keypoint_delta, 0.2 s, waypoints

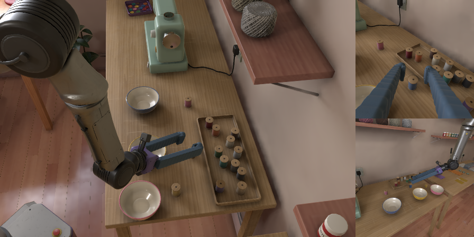R 45 1017 759, 52 57 64, 78 -1 -63, 54. Camera 1129, 1 75 66, 100 -1 0

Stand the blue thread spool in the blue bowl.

R500499500
